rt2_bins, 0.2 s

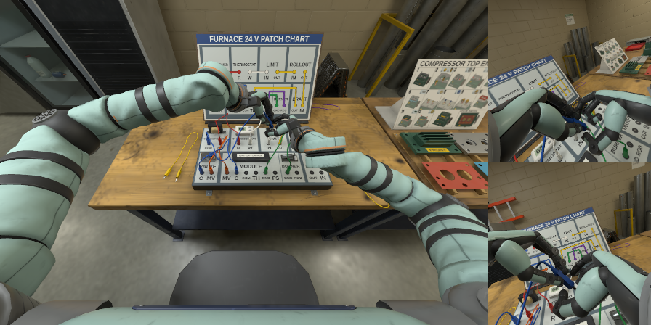R 497 -75 237, 44 77 -47, 87 -49 0, 18, tips 14 17 90, 14 61 91, 6 36 59. L 497 -71 260, -10 -49 -86, -91 39 -12, 5, tips 13 -29 104, 19 -45 105, 6 -47 105. Base. Head 0 49. Camera 119 -1 572, 58 0 -81, 0 -100 0

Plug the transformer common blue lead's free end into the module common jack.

0 127 125 130 128 128 128 200 128 128 128 128 128 128 128 128 129 128 128 128 128 128 128 255 128 128 128 128 128 128 128 128 128 128 128 128 128 128
